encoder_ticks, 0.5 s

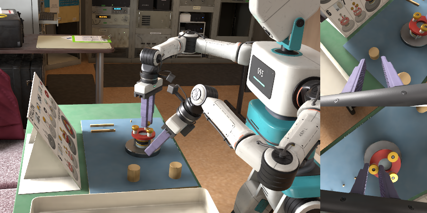R joints 92 36 -92 92 -88 90 -87, 497 -170 113, 0 0 -100, 61 79 0, 25. L joints 67 46 -63 120 -118 77 34, 509 104 151, 47 -33 -82, -57 -82 0, 41. Torso joints 357. Base. Camera 689 1236 766, -16 -91 -38, -99 14 7
3100,2458,1007,3092,1049,3069,1063,25,2815,2573,1329,3412,703,2919,2433,41,357,0,0,2048

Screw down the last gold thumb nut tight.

3118,2457,988,3095,1060,3060,1773,13,2818,2573,1331,3411,708,2922,2432,41,354,0,0,2048
